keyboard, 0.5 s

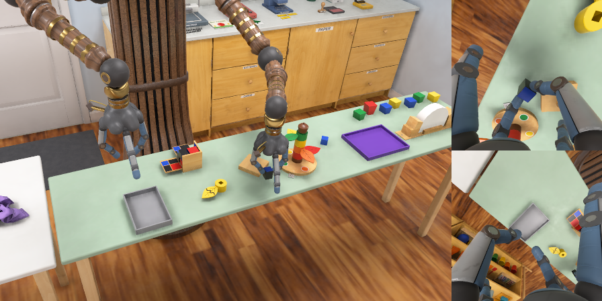R -290 813 1037, 0 100 0, 91 0 41, 38, tips 0 -29 178, 143 0 160, 0 29 179, -146 0 158. L 210 1015 1211, 1 100 -1, -98 1 -19, 26, tips 0 22 178, 121 0 175, 0 -23 178, -129 0 171. Base. Camera 1080, 3 61 79, 100 -4 0

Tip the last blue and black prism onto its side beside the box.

L> a122 r13 w70 e28 x15 index -4 0 1
